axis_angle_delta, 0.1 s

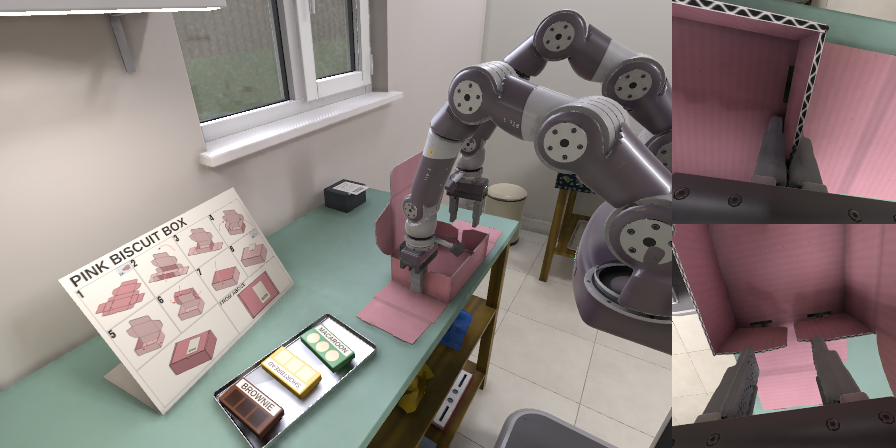R 438 -128 101, -1 0 -100, 100 3 -1, 53. L 449 112 18, -1 0 -100, 1 100 0, 6. Base. Camera 109 774 600, 59 -65 -47, -77 -64 -8

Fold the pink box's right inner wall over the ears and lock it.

right position: -0.8 -2.9 1.3; rotation: 0.16 -0.13 0.98 6.0; gripper: 3.5
left position: 0.0 0.0 -0.5; rotation: 0.60 0.77 0.22 0.2; gripper: 0.0
base: 0.0 0.0 0.0
